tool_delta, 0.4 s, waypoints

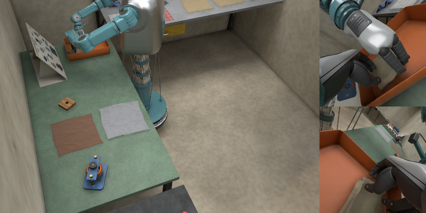R -528 1453 1947, 0 100 0, 37 0 -93, 28, tips 15 25 124, 21 69 126, 4 68 125. L -599 1452 1921, 0 100 0, 37 0 -93, 28, tips 15 -25 125, 21 -68 125, 4 -68 125. Base. Camera 1512, 2 73 68, 100 -3 0

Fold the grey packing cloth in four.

R499500397500500500500t500500500i500501499m500500500 L500500396500500500499t500500500i500500500m500500500
